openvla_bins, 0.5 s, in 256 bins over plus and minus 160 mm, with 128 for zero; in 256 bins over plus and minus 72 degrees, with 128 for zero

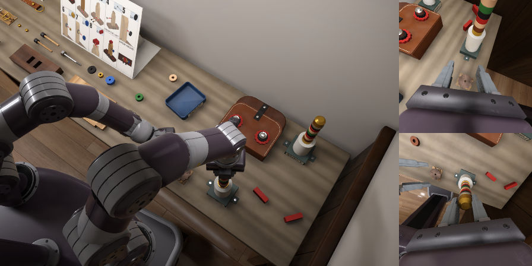R 69 105 886, 4 40 92, 100 4 -6, 32. L -48 85 1024, 70 50 50, -36 86 -36, 53. Base. Camera 1104, -4 -40 -91

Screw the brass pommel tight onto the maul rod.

127 128 128 128 128 129 159 128 128 128 128 128 128 143 128 128 128
